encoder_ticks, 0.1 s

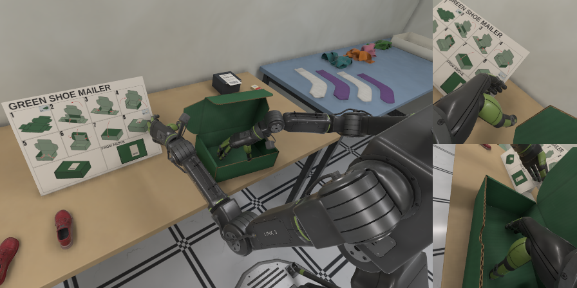R joints 51 21 -72 85 49 -51 8, 501 24 794, 2 2 -100, 61 79 2, 96, tips 15 -13 123, 21 104 125, 4 113 125, -13 107 122, -28 103 103. L joints 25 8 2 78 24 -27 59, 690 226 922, 70 -64 -31, -69 -72 -6, 66, tips 15 -7 125, 21 -87 125, 4 -87 125, -12 -88 121, -28 -89 109. Torso joints 432. Base. Camera -10 579 1516, 57 -49 -66, -57 -81 12
2631,2282,1229,3014,2601,1469,2144,96,15,-13,123,21,104,125,4,113,125,-13,107,122,-28,103,103,2331,2133,2069,2939,2321,1741,2714,66,15,-7,125,21,-87,125,4,-87,125,-12,-88,121,-28,-89,109,432,0,0,2048

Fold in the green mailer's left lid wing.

2633,2272,1221,2991,2615,1455,2136,96,15,-12,123,21,106,124,3,114,126,-13,107,122,-28,104,102,2310,2125,2057,2974,2266,1736,2768,66,15,-6,125,21,-87,125,4,-87,125,-12,-88,121,-28,-89,109,431,0,0,2048
